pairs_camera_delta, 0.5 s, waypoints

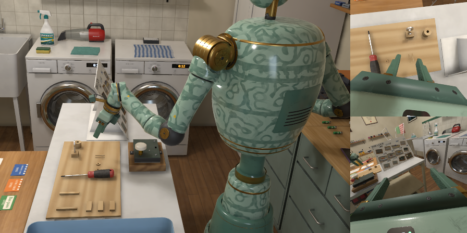R 330 -92 1974, -93 -7 35, 35 -36 87, 110. L -312 65 1678, -46 76 45, 24 -38 89, 42. Base. Camera 910, 6 -91 -41

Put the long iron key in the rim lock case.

L: position x=-97 y=+7 z=+18 rotation rx=+1.7 ry=-19.2 rz=-8.5
